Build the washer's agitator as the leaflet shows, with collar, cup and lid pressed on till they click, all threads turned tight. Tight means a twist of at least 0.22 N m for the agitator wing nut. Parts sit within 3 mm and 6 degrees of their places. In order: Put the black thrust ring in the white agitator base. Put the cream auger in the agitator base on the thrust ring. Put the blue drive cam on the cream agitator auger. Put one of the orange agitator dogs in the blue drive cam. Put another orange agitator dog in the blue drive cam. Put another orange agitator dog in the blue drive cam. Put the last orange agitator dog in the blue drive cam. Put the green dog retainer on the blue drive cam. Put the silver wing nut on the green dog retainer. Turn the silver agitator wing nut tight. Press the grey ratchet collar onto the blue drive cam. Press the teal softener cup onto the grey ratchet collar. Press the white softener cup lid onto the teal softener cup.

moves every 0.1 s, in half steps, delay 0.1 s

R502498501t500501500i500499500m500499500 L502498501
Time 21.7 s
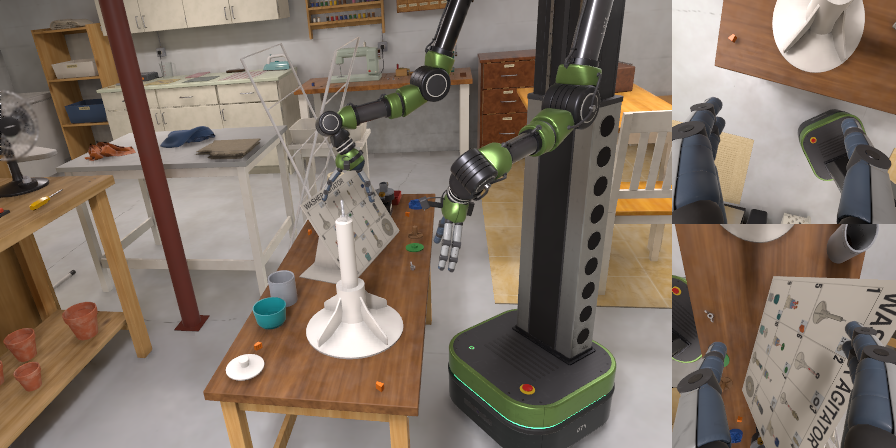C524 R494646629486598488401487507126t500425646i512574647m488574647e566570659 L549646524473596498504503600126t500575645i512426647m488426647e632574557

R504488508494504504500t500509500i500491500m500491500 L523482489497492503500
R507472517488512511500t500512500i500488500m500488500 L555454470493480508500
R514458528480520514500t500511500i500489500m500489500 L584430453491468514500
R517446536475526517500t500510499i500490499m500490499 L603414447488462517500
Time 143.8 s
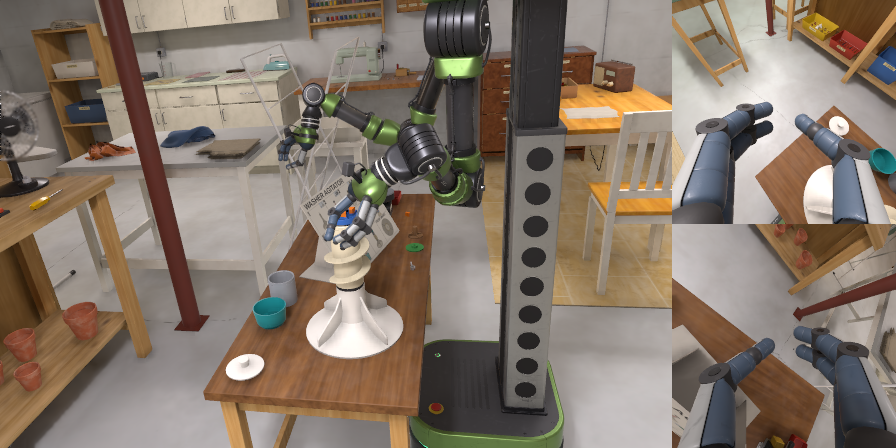C524 R446623664436574521458444571021t500481645i512519647m488520646e552610656 L488607474438564455444504583024t500521646i512480646m488481646e567616551

hold
hold
hold
hold
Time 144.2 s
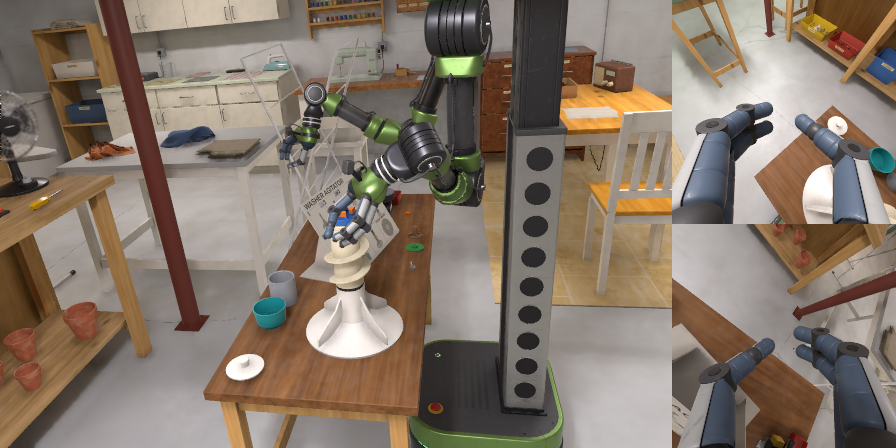C524 R447623665436574521459444572021t500481645i512519647m488520646e552610656 L488606475438564455444504583024t500521646i512480646m488481646e566616551

R519516538508492501500
R538532581516484503500
R557544617522476503500
R565546630525472502500
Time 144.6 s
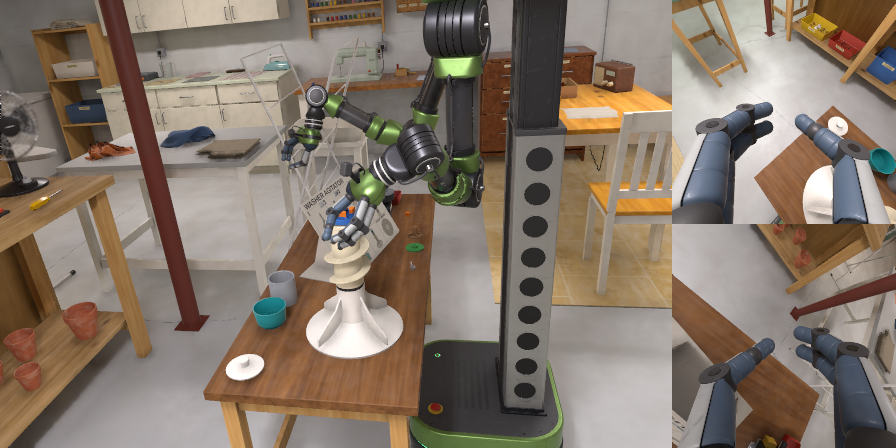C524 R449626671434572521456440567021t500481645i512519647m488520646e554611657 L488607475438564455444504583024t500521646i512480646m488481646e566616551

R568544633525472500500
R566542635526472498500
R566538635524472498500
R566536635523472495500
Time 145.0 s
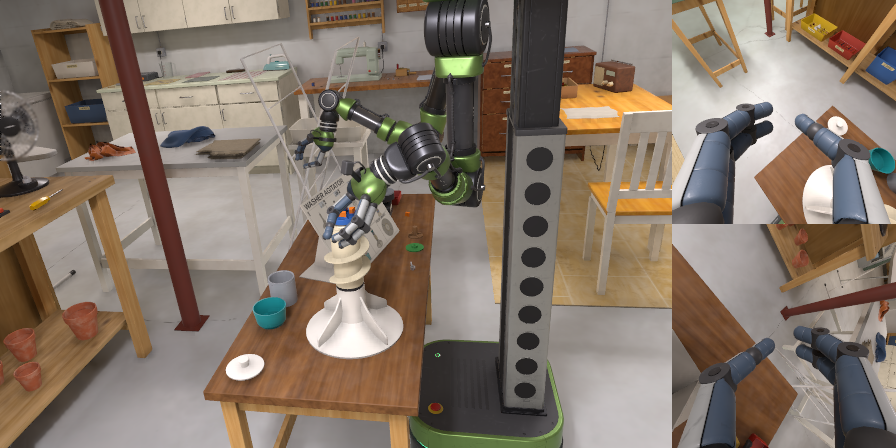C524 R458633692430569520447432551021t500481645i512519647m488520646e562613660 L488607475438564455444504583024t500521646i512480646m488481646e566616551

R573534633522472493500
R578532630522470491500
R589534622521470488500
R599536612520472486500
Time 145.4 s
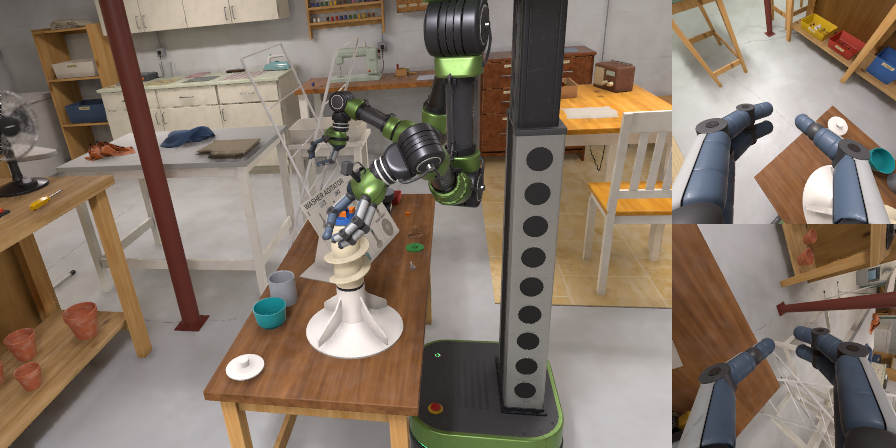C524 R469638713430569517438429533021t500481645i512519647m488520646e565614664 L488607475438564455444504583024t500521646i512480646m488481646e566616551

R612540593517474482500
R621542578515474480500
R631546556512476477500
R637548539511478474500
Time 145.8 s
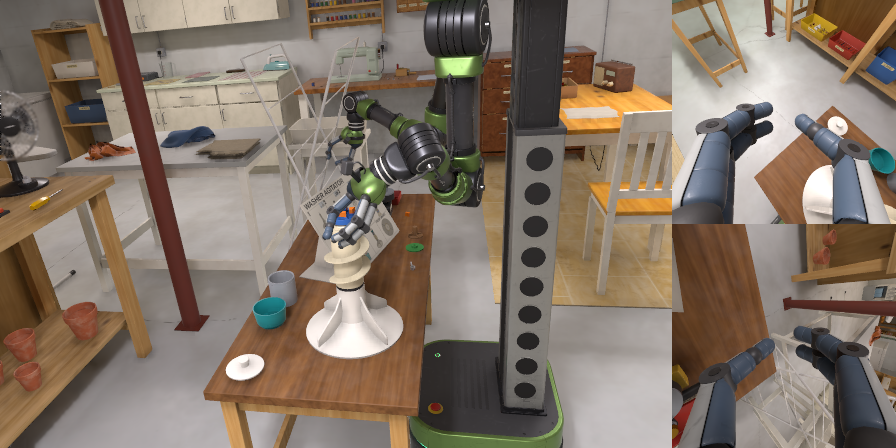C524 R486645728434574513428432517021t500481645i512519647m488520646e569614666 L488607475438564455444504583024t500521646i512480646m488481646e566616551

R640552518510480472500
R640554504508482471500
R639556489505484468500
R638558480503488465500
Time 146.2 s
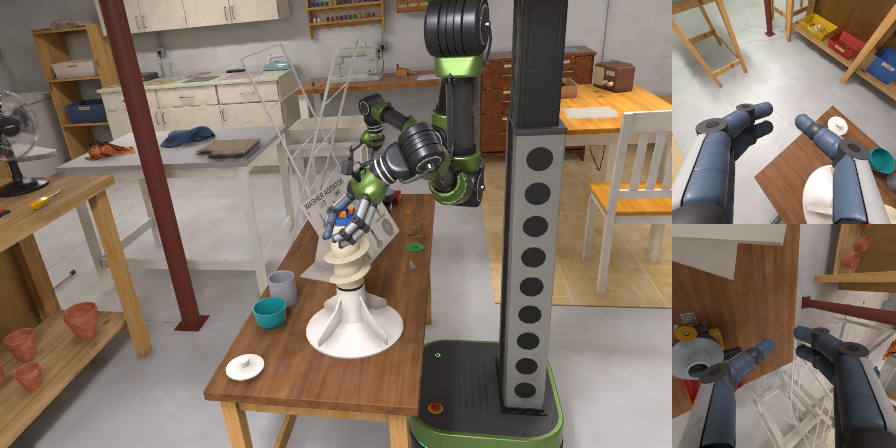C524 R507653732444582510418443505021t500481645i512519647m488520646e576615662 L488607475438564455444504583024t500521646i512480646m488481646e566616551

R635562470500490462500
R632566467498492461500
R626572467497494459500
R619582469495494458500
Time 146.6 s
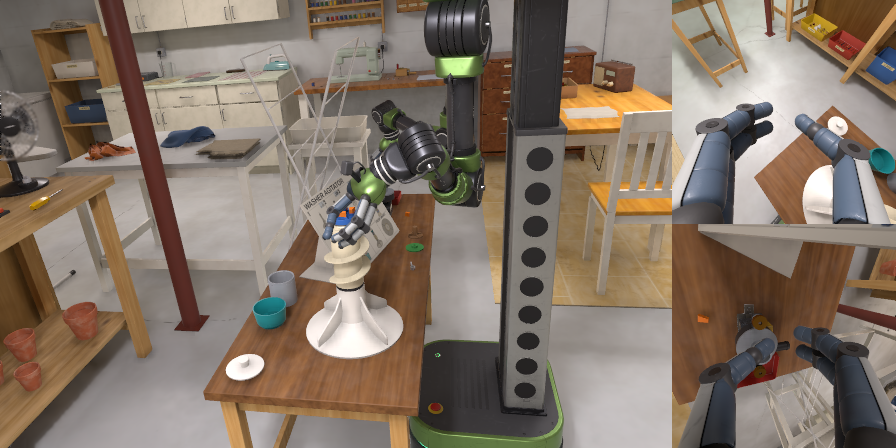C524 R529663728460591507408460500021t500481645i512519647m488520646e583616655 L488607475438564455444504583024t500521646i512480646m488481646e566616551

R606598480494496456500
R592612490492496455500
R570620505492498457500
R550618515492498461500
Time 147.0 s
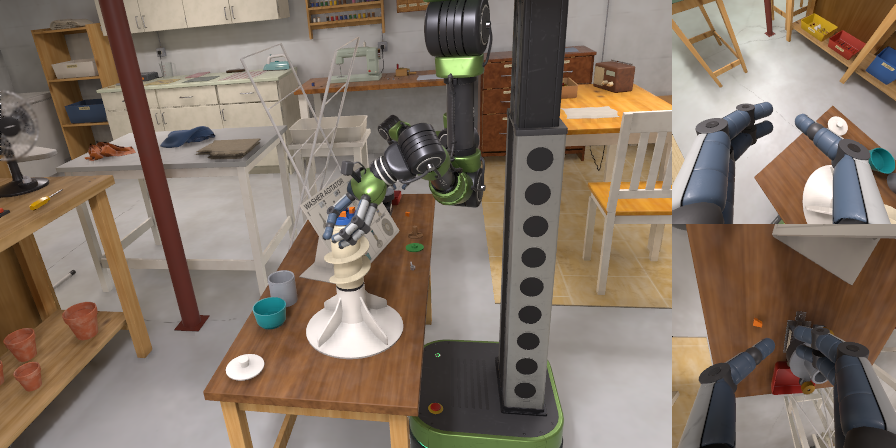C524 R546679725482598503402482498021t500481645i512519647m488520646e585616651 L488607475438564455444504583024t500521646i512480646m488481646e566616551

R529600521494498468500
R518576517497498478500
R509544511498500487500
hold
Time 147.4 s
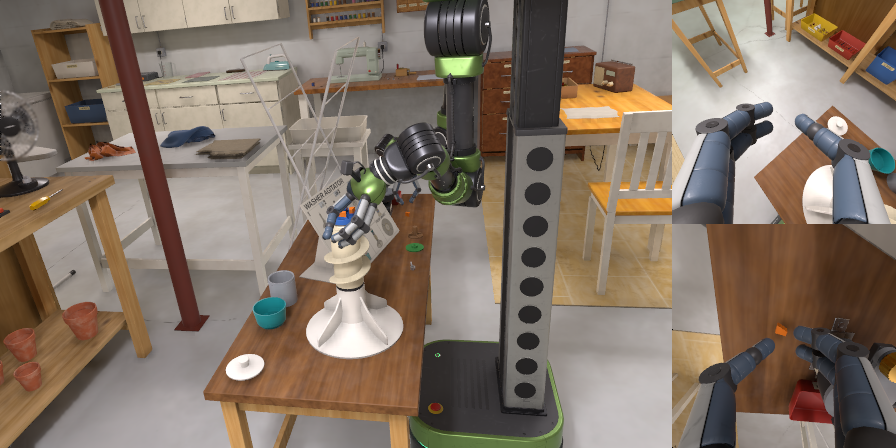C524 R551695728498600500400498497021t500481645i512519647m488520646e581616658 L488607475438564455444504583024t500521646i512480646m488481646e566616551

hold
R503502499
hold
hold
hold
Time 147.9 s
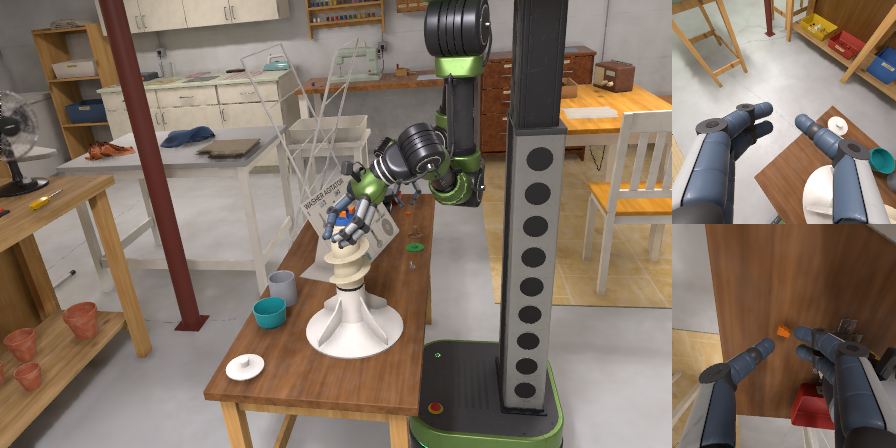C524 R551696728500600500400500498021t500481645i512519647m488520646e579616660 L488607475438564455444504583024t500521646i512480646m488481646e566616551

hold
hold
R501500498
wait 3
R502530501t500497500i500501499
R503556499
R503566499i500501500
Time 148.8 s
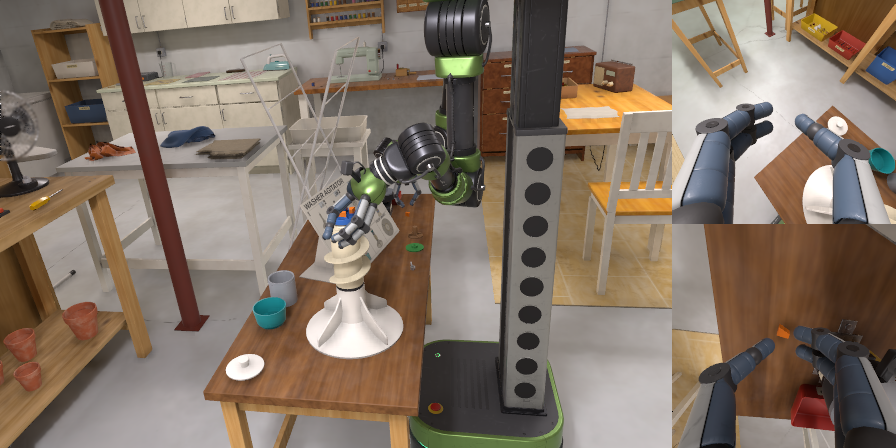C524 R551697728500600500400500498022t500481645i512519647m488520646e579616660 L488607475438564455444504583024t500521646i512480646m488481646e566616551

R503554499
R502532501
hold
hold
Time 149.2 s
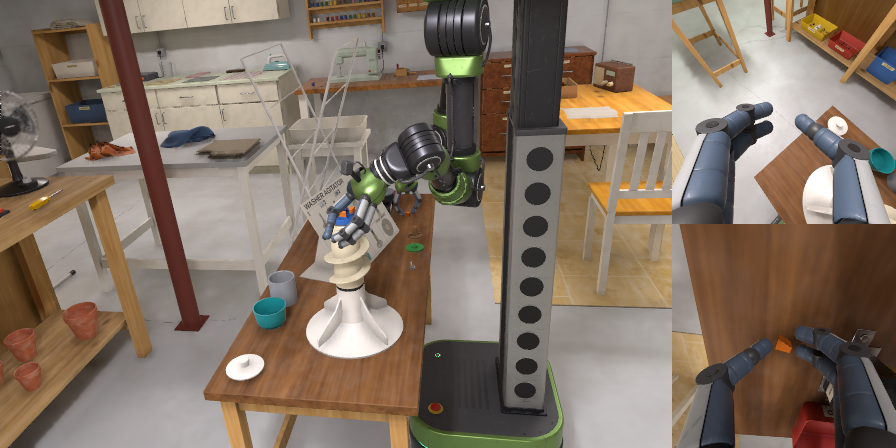C524 R551706728500600500400500498025t500478645i512520647m488520646e577615663 L488607475438564455444504583024t500521646i512480646m488481646e566616551

hold
hold
Rt500504501m500497501
hold
Rt500504501
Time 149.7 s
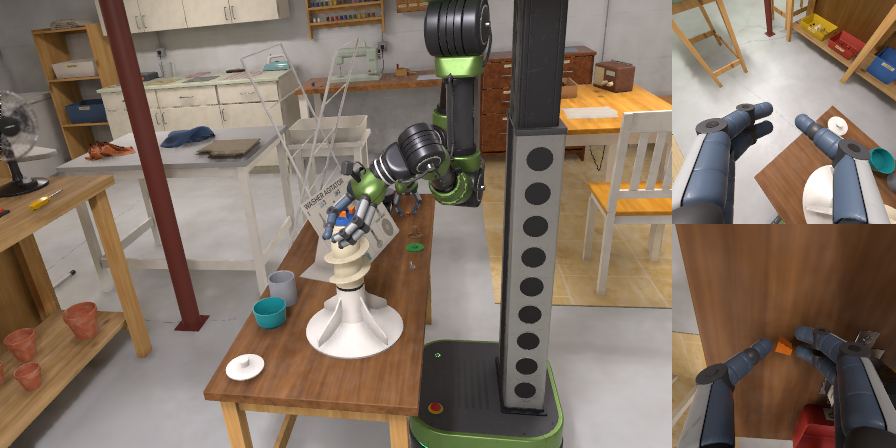C524 R551707728500600500400500498024t500479645i512520647m488520647e577615663 L488607475438564455444504583024t500521646i512480646m488481646e566616551

Rt500504500m500497501
Rm500496500
Rm500496500
Rm500495499
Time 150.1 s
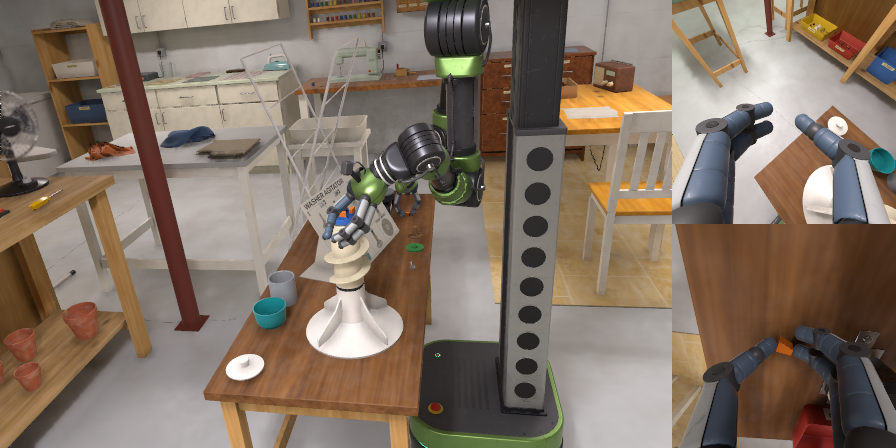C524 R551707728500600500400500498017t500484646i512520647m488516648e577615663 L488607475438564455444504583024t500521646i512480646m488481646e566616551

Rt500501499m500495499
Rm500494498
Rt500502498m500493498
hold
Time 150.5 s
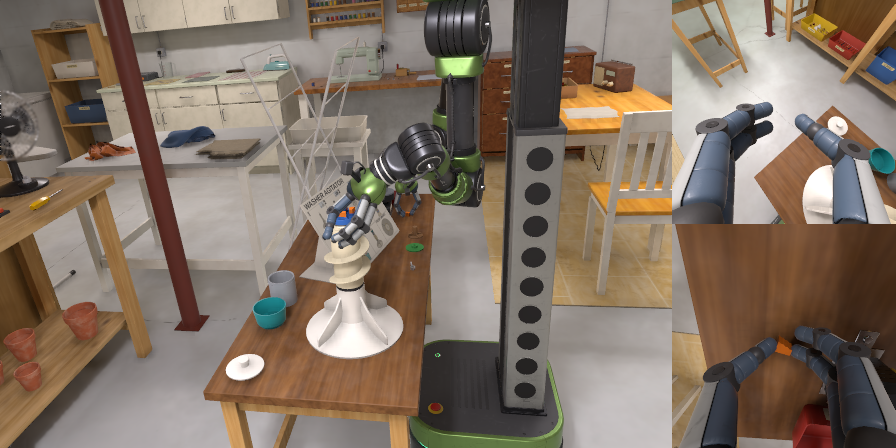C524 R551707728500600500400500498016t500483646i512520647m488514648e577615663 L488607475438564455444504583024t500521646i512480646m488481646e566616551

Rt500504498m500493498
hold
hold
R502470494502502505500
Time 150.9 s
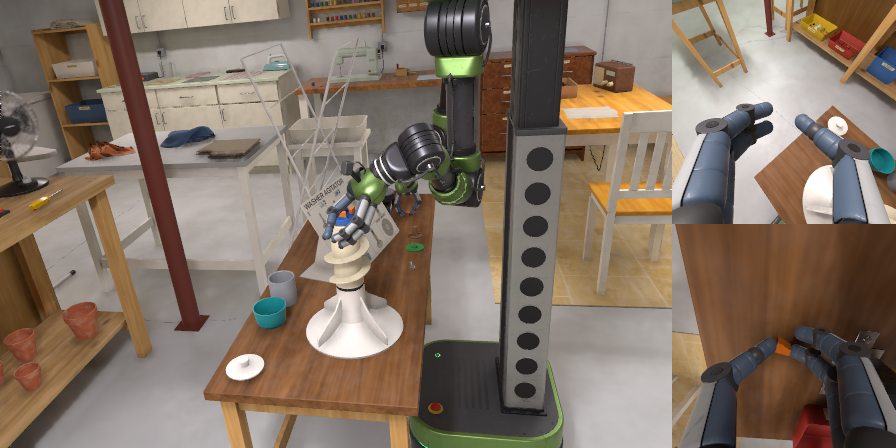C524 R551707728500600500400500498016t500483645i512520647m488513648e577615663 L488607475438564455444504583024t500521646i512480646m488481646e566616551

R500440487502502511500
R498402474507506522500
R491376463510508533500
R482362460512512540500
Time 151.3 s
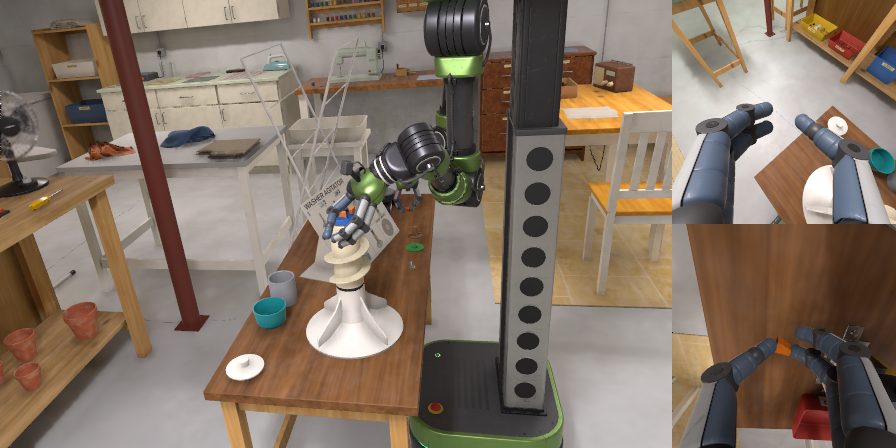C524 R551700727495600501400495499016t500484645i512520647m488513648e581616658 L488607475438564455444504583024t500521646i512480646m488481646e566616551

R469356462510514544500
R455356470510514546500
R445360477510514546500
R434362482512514546500
